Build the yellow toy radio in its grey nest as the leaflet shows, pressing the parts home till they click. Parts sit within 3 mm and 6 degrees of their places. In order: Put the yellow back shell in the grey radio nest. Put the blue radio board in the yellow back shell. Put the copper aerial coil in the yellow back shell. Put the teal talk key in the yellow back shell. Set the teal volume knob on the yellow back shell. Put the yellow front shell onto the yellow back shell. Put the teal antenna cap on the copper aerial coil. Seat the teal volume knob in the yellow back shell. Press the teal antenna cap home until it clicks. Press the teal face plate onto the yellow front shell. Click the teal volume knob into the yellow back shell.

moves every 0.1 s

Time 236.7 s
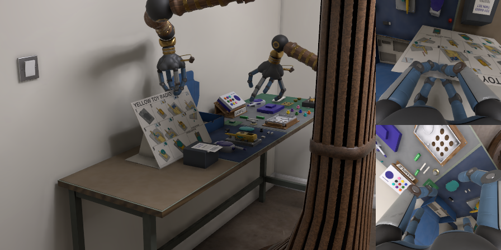C516 R595645895479593532443515419145t500459685i594500677m499623672r406500677e688610810 L482631834512599495536490407004t500510677i514503678m500487678r487498678e474528739

Rt500433495r454500485
Rt500472493i519500487r483500489
Ri508500494r490500492
Rr493500494
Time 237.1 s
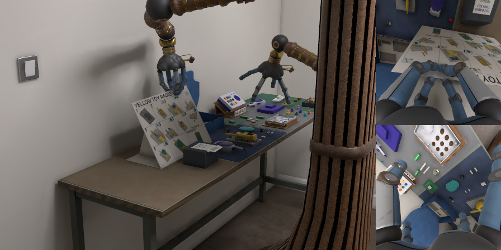C516 R595645895479593532443515419196t500391680i644500659m500610679r359500661e688610810 L482631834512599495536490407004t500510677i513503678m500487678r487498678e474528739

Rt500505500m500494501
Rt500532508m500479506
Rt500533508m500479506
Rt500534505m500479504
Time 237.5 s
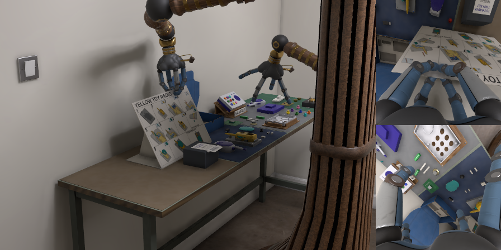C516 R595645895479593532443515419158t500416686i646500658m500594684r355500658e688610810 L482631834512599495536490407004t500510677i513503678m500487678r487498678e474528739

Rt500534501m500478503r499500500
Rt500533498m500478501 Lt500491495i487489493
Rt500526496m500478500
Rt500518494m500479499
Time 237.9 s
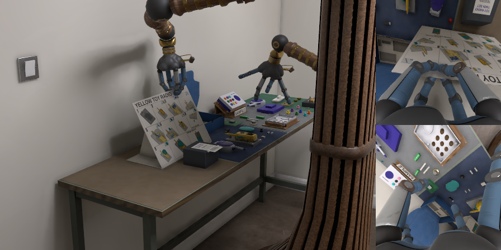C516 R595645895479593532443515419092t500457686i646500658m500568686r353500657e688610810 L482631834512599495536490407004t500510677i513503678m500487678r487498678e474528739

Rt500514493m500479497
Rm500479496
Rm500480495
Rm500483496
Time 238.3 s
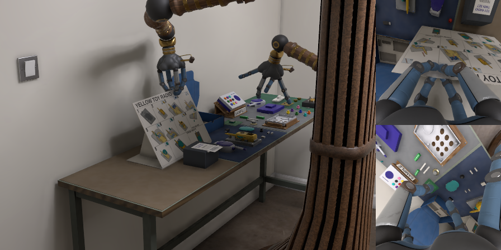C516 R595645895479593532443515419052t500470679i646500658m500542682r354500657e688610810 L482631834512599495536490407004t500510677i513503678m500487678r487498678e474528739

Rm500488497
hold
Lt501490494
R500499498
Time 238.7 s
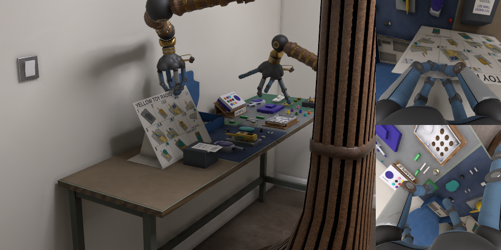C516 R595645895479593532443515419041t500470679i646500658m500530679r354500657e688610810 L482631834512599495536490407004t500510677i513503678m499487678r487498678e474528739

hold
hold
R501499499
hold
Rt500489498m500513496 Lt500493495i490492495m500511494r512508493
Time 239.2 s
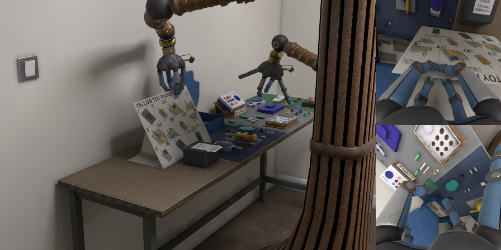C516 R595645894479593532443515419041t500470679i646500658m500530679r354500657e688610810 L482631834512599495536491407004t500510677i513503678m499487678r487498678e474528739

Rt500492490m500507489 Lt500497498i497497498m500504498r504503498
Rt500498486m500502485 Lt500501500i501500500m500499500r499500500
Rt500504488m500495489 Lt500501500i502500500m500499500r499500500
Rt500508494m500491495 Lt500502500i502500500m500498500r498501500
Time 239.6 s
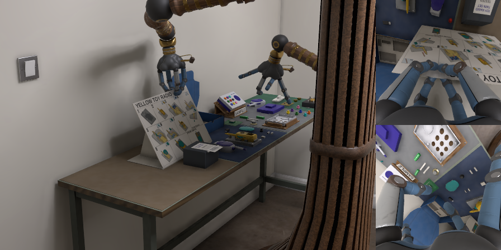C516 R595645894479593532443515419046t500467664i646500658m500533664r354500657e688610810 L482631834512599495536491407007t500512677i516502678m499485678r485497679e474528739

Rm500491499 Lt500502500i502500500m500498500r498501500
Rt500505499m500494499 Lt500507501i505500500m501494500r494502500
Rt500503499 Lt500514501i511499500m501488500r488503499
Rt500495501m500496498 Lt500518502i516498501m501484501r480503499
